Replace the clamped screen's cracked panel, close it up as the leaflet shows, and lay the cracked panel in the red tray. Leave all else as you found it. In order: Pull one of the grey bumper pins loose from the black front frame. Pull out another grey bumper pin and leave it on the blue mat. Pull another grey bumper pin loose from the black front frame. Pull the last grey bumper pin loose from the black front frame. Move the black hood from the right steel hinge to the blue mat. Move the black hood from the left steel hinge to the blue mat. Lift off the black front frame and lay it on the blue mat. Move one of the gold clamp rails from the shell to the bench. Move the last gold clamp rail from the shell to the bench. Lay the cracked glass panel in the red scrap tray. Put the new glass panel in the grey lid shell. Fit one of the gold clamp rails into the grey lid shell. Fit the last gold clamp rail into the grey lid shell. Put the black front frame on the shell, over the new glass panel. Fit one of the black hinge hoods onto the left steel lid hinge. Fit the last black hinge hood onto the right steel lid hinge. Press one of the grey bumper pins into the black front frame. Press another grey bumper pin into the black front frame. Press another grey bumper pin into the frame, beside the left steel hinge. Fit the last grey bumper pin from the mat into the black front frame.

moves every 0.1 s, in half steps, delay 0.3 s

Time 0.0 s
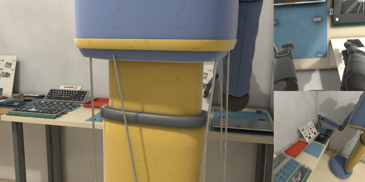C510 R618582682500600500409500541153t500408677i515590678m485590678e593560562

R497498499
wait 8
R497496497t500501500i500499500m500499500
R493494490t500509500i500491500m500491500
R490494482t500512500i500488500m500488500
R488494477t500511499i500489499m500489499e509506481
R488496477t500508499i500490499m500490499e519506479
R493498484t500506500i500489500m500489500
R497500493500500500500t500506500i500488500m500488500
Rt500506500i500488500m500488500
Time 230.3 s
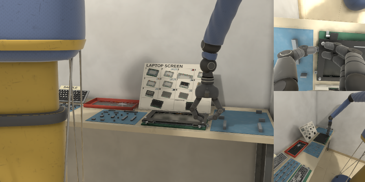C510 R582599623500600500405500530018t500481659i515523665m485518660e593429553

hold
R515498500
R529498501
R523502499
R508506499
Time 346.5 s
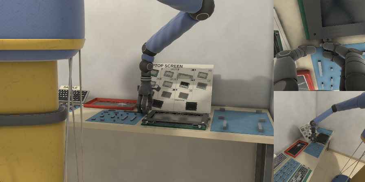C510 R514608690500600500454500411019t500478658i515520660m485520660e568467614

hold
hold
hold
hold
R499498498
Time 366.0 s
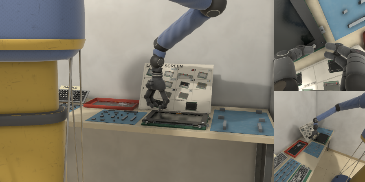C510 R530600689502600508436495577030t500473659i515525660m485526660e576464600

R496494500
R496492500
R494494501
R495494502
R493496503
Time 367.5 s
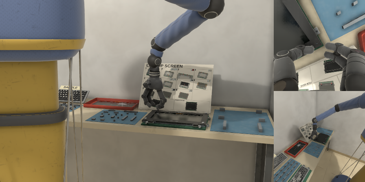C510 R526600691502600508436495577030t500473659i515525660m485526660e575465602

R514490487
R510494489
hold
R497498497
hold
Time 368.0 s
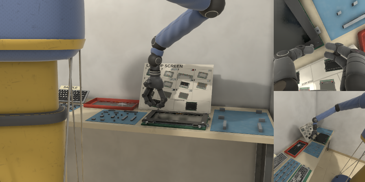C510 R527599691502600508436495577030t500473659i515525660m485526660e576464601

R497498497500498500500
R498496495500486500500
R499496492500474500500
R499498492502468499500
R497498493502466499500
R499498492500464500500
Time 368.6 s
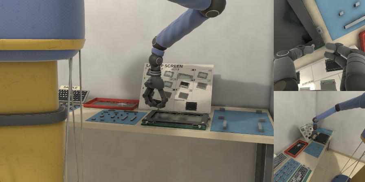C510 R528599690502600508433496574030t500473659i515525660m485526660e576464600

R499500492500464500500
R500502491500466500500
R500502489500468500500
R499504494500480500500
R498506496
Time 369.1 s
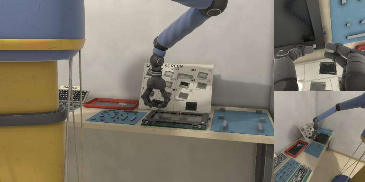C510 R528599688499600508414495550030t500473659i515525660m485526660e577463599

hold
hold
hold
hold
R495494498
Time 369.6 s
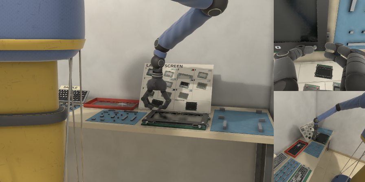C510 R528601687498600508407495537030t500473659i515525660m485526660e577463598

hold
R494494501
R494494501
R494494501
R494494501
R494496501
R493496499
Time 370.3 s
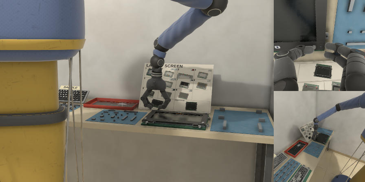C510 R527600688498600508407495537030t500473659i515525660m485526660e577463599

R493498499e497498508
R493498499
hold
hold
R499496498
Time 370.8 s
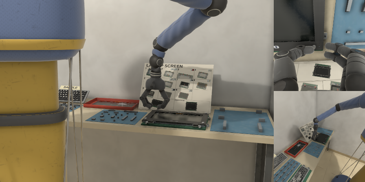C510 R526600688498600508407495537030t500473659i515525660m485526660e577463600

hold
hold
hold
hold
R509498496
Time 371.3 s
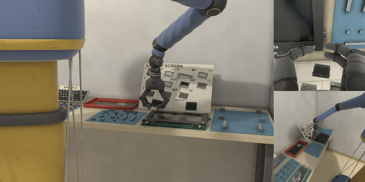C510 R525600688498600508407495537030t500473659i515525660m485526660e577463600

R520500496
R526504500
R524508505
R518506505
R512500503
R508496499
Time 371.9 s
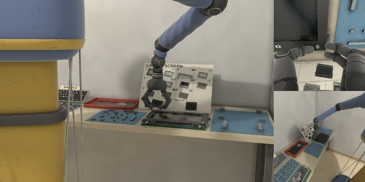C510 R529601688498600508407495537030t500473659i515525660m485526660e577462599

R507494495
R506494493
R505494496
R505494496
R505494496
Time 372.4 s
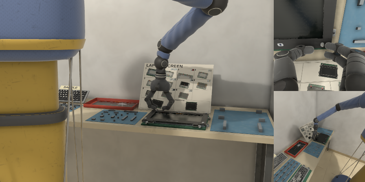C510 R532602689498600508407495537030t500473659i515525660m485526660e577462598

R505492496
hold
R501494497
hold
hold
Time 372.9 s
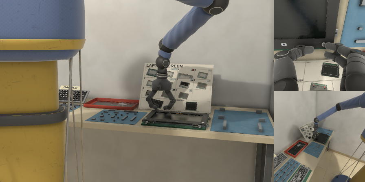C510 R534601688498600508407495537030t500473659i515525660m485526660e578461597

hold
R492498501
R490498502
R503492497
R520484491
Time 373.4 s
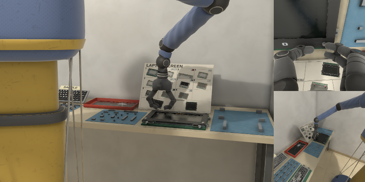C510 R535601688498600508407495537030t500473659i515525660m485526660e578461597

R525486487
R521494489
R519500489
R516500491
R509496492
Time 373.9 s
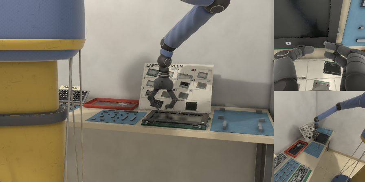C510 R537600688498600508407495537030t500473659i515525660m485526660e579460595

R502488495
R492482501
R485480505
R486486504
hold
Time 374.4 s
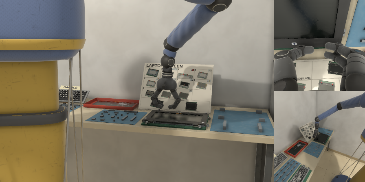C510 R541600686498600508407495537030t500473659i515525660m485526660e580458593

hold
hold
R478500505
R464504512
R465512511
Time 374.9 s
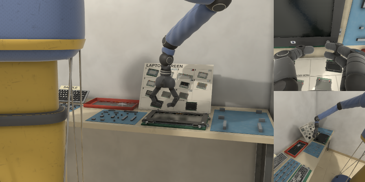C510 R539597686498600508407495537030t500473659i515525660m485526660e580458594

R483518505
R493518499
R502508495
R516494491
R525484487
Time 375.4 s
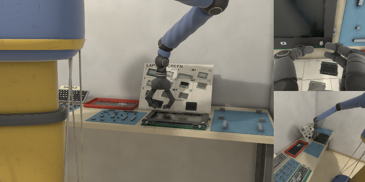C510 R533600689498600508407496537030t500473659i515525660m485526660e578462598

R527486486
R521494489
R518500490
R516500491
R510494493
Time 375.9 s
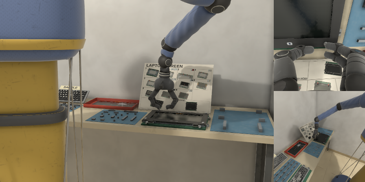C510 R538600687498600508407495537030t500473659i515525660m485526660e579460595

R501488497
R488482503
R478480505
R480486504
hold
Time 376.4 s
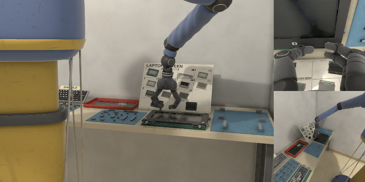C510 R541599686498600508407495537030t500473659i515525660m485526660e580459593

hold
hold
R497496499500496500500t500505500i500495500m500495500
R497496499499490498500e496500511
R495496498499484498500i500495500m500495500
R492498497499476498500t500498500i500500501m500499500
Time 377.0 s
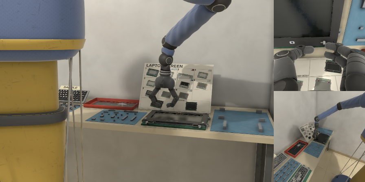C510 R538598687498600508407495537030t500473659i515525660m485526660e580459594

R490498498499470498500t500500499i500499499m500499499
R490498498499466498500t500502500i500499500m500498500
R490498498497464497500t500501500m500499500
R492498497497462497500t500501500i500498500m500498500
R491498500499462498500i500499500m500499500
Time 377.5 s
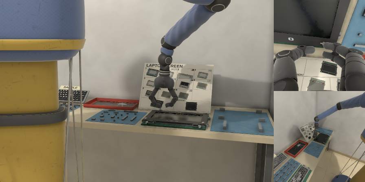C510 R537598687498600507403497523022t500476659i515521660m485521660e579459596

R491496500499462498500t500502499
R488496498497462497500t500501500
R488496498497464497500
R488498498498464496500
R490498498498462496500e492500517
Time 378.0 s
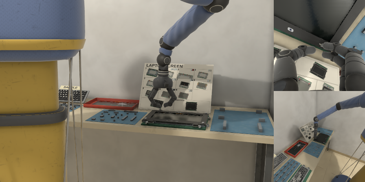C510 R535598687498600504401498486018t500478658i515519660m485519660e578459598

R490498498497462499500e491500519
R493498499497466499500
R495500498499470498500
R496498500499476498500
R495502498
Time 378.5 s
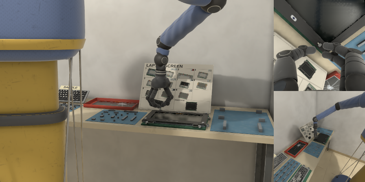C510 R533598687499600501411500454017t500479658i515519660m485519660e577459601

R495508498
hold
R497500499
hold
hold
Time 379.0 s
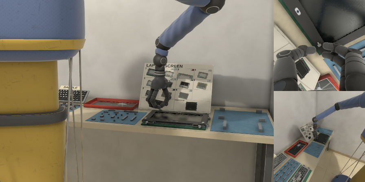C510 R532600687500600500420500440017t500479658i515519660m485519660e576460603

R498500496
R498504496
R498508496
R499508498
R499506498
R497502497
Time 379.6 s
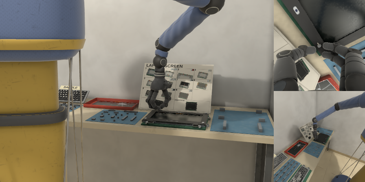C510 R532601687500600500420500440017t500479658i515519660m485519660e575461603

R497502497
R499502498
R499500498
Rm500501501
hold
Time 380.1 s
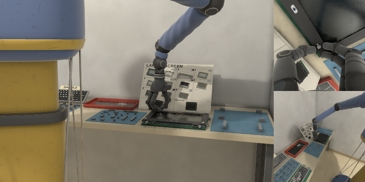C510 R532603687500600500420500440017t500479658i515519660m485519660e575462604

Ri500501501
Rt500504501i500497501m500497501
Rt500505501i500496501m500496501
Ri500495500m500495500
Rt500504500i500495500m500495500
R499500498t500504500i500495500m500495500
Ri500495500m500495500
Rt500498500i500501500m500495500
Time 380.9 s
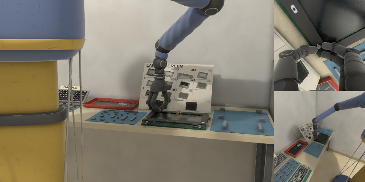C510 R532603687500600500420500440009t500483659i515515660m485515660e575462604

Rt500500499i500499499m500500499
Rt500501499m500501499
hold
Rt500502500i500498500m500499500
R498496496m500499500
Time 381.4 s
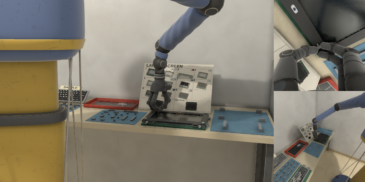C510 R532604687500600500420500440003t500485658i515512660m485508660e575462604

R498494496
R499492498
R497490499
R497486499t500502499i500497499
R497482499
